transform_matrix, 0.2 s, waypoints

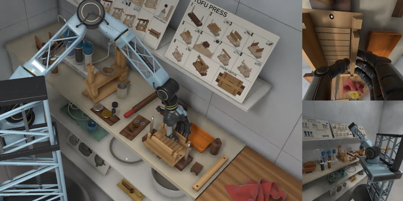R -106 -728 96, -24 -25 -94, 52 -85 9, 13, tips 0 -20 175, 30 16 178, 0 17 178, -30 17 178. Camera -1097 -153 1422, 66 -27 -70, -30 -95 9
matrix: 0.822 0.518 -0.238 -0.106 0.464 -0.851 -0.248 -0.728 -0.331 0.093 -0.939 0.096; gripper: 0.013; thumb: 0.000 -0.020 0.175; index: 0.030 0.016 0.178; middle: 0.000 0.017 0.178; ring: -0.030 0.017 0.178

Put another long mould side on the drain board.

matrix: 0.822 0.517 -0.238 -0.107 0.464 -0.851 -0.248 -0.728 -0.331 0.093 -0.939 0.096; gripper: 0.025; thumb: 0.000 -0.025 0.175; index: 0.030 0.022 0.178; middle: 0.000 0.022 0.178; ring: -0.030 0.023 0.178
